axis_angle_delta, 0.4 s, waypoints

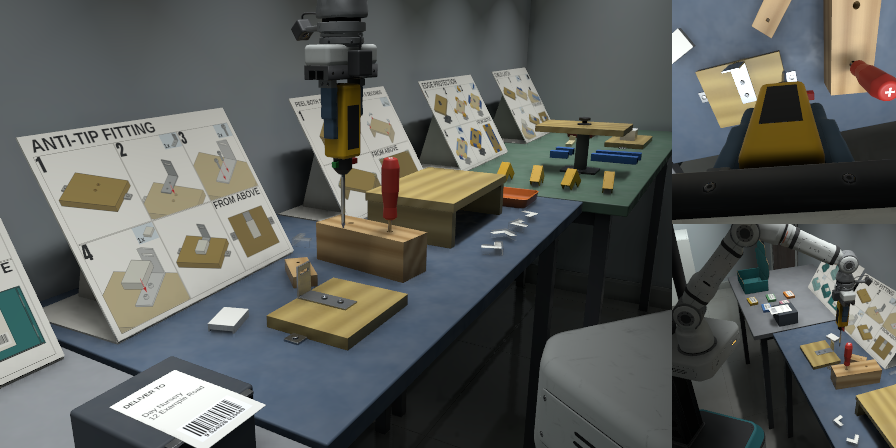R 637 191 1056, -1 0 -100, 47 -88 -1, 42. Base. Camera -232 525 1179, 90 -33 -28, -35 -94 -1

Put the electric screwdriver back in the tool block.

position: 9.6 -4.6 1.5; rotation: -0.27 -0.96 -0.13 0.3; gripper: 3.2
base: 0.0 0.0 0.0
